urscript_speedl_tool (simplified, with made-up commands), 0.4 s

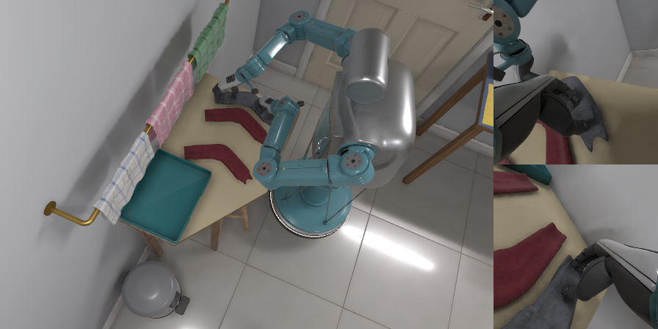R 40 1393 929, -2 100 0, -100 -2 -6, 43, tips 15 18 124, 21 75 126, 4 75 125. L 215 1393 857, -1 100 1, 65 2 -76, 43, tips 15 -18 124, 21 -77 125, 4 -74 125. Base. Camera 2213, 9 91 40, 100 -10 0

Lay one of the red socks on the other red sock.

right: speedl(in_tool([0.000, 0.013, 0.000, 0.00, 0.00, 0.00]), a=5)
right: rq_move(137)
right: set_thumb([0.000, 0.000, 0.000])
right: set_index([0.000, 0.000, 0.000])
right: set_middle([0.000, 0.000, 0.000])
left: speedl(in_tool([0.001, 0.012, 0.000, 0.00, 0.00, 0.00]), a=5)
left: rq_move(137)
left: set_thumb([0.000, 0.000, 0.000])
left: set_index([0.000, 0.004, 0.001])
left: set_middle([0.000, 0.000, 0.000])
set_base([0.000, 0.000, 0.000])
